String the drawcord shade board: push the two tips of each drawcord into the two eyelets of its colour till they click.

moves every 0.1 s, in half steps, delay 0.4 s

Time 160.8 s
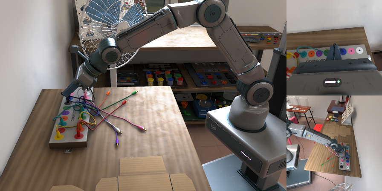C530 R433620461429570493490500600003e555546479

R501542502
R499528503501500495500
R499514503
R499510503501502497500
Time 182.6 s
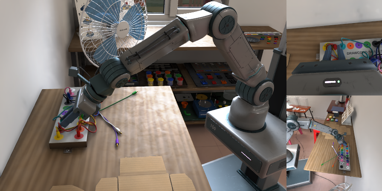C530 R442620421430572494490499600019e559548458

R587494623537468426500e471512548
R587500632539468422500
R589504631541468421500
R589510631542468423500
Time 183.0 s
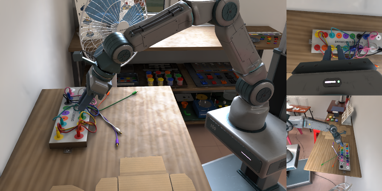C530 R456613435452588499477488597019e562542470

R587514627541470426535
R581522617537472430500
R571528602532476438500
R553532575526482454500
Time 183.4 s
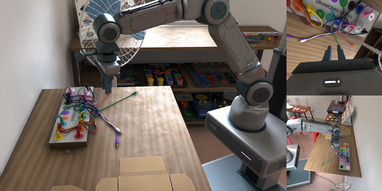C530 R474612460500598519448484584019e556545478

R533534550517488471500
R516532526509492485500
R506530510
R501522502
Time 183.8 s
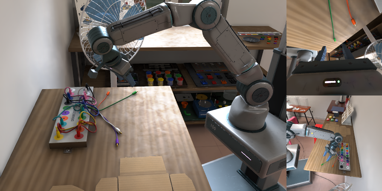C530 R490616484538581546427495568054e551549479

R500516500
hold
hold
hold
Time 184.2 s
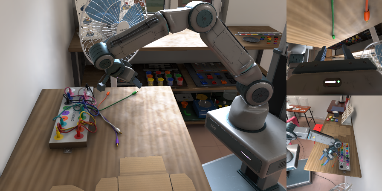C530 R495623490545571554423501563054e549551480

R500506500500500500465
R499512498500498500500
R497520499500496500500
R499522498500494500500
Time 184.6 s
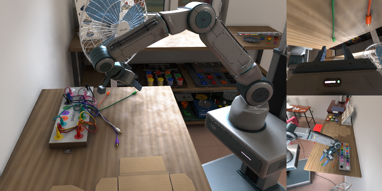C530 R495625490545571554423501563054e548552479

R500526500
R500526500
R498520501500498500500
R500514500
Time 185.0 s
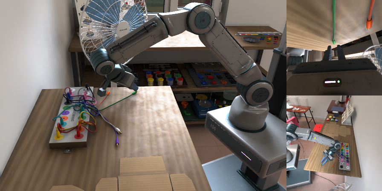C530 R495628490544571555422501562019e548553479

hold
hold
R500506500500500500481
hold
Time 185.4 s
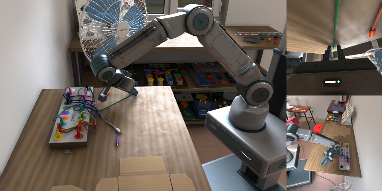C530 R495632490543571556420501560019e546554479

hold
hold
hold
R501506502498500501500
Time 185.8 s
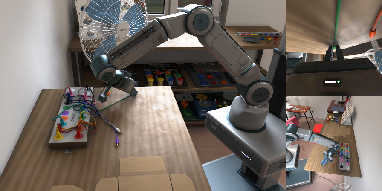C530 R495632490543570557420500560009e546554479

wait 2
R500498500
R498490501
R493476497496502505500
R482462490493506511500
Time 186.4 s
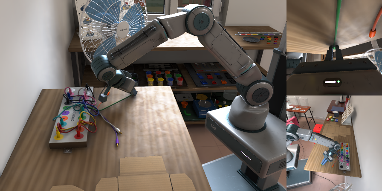C530 R495632490543571556420500560008e546554479

R458454474484514528500
R435452458476522545500e517484516
R413448445467528560500
R399450435458532570500
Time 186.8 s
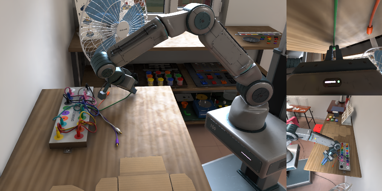C530 R494629489542573555421500561008e547553479

R390456427455534576500
R387460426455536579500
R384474425456536581500
R388486428455536579500
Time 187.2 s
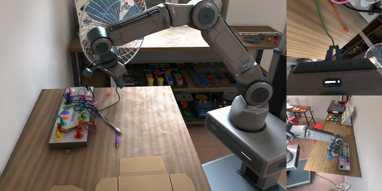C530 R479619480521592534435487574008e550550481

R395500431457532575500
R408510437462530568500
R429520449471524553500
R452526464480516536500
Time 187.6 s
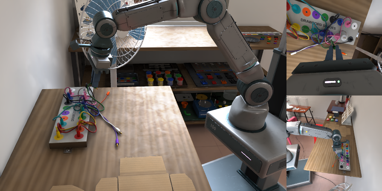C530 R456613466471596505465484592008e557545483

R474528481489508521500
R491528494
R500524500
R500518500
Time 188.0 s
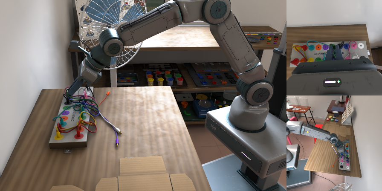C530 R438615454434575494488498599008e559543479

hold
R500504500
hold
hold
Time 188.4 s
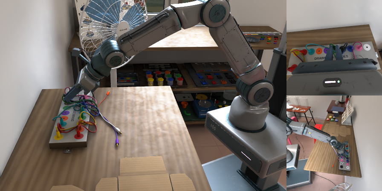C530 R436620453430571494491500600008e557545475

hold
R500504500497498499500
R500506500
R501508502
R500508500498500501500
R500508500
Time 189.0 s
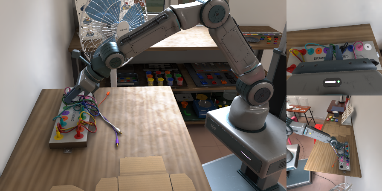C530 R436621453430571493491500600008e557545475

R500510500
R502512499
R500514500501500497500
R500512500
